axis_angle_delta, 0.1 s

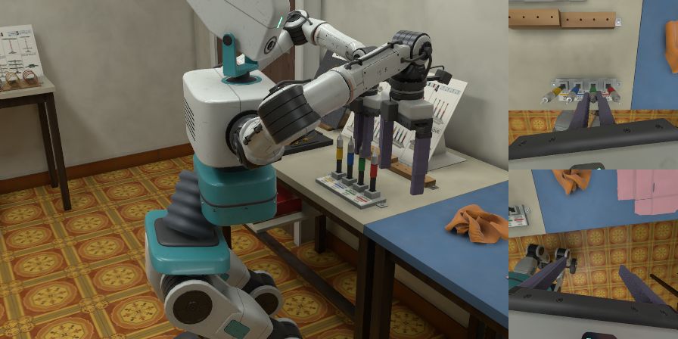R 306 -405 243, 0 0 -100, 0 -100 0, 128. L 412 9 132, 0 0 -100, 39 -92 0, 18. Base. Camera -241 -1393 718, 22 90 -39, 97 -24 -2

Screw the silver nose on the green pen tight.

right position: 0.0 0.0 0.0
left position: 0.0 0.0 0.0; rotation: 0.00 0.00 -1.00 27.0; gripper: 0.0
base: 0.0 0.0 0.0
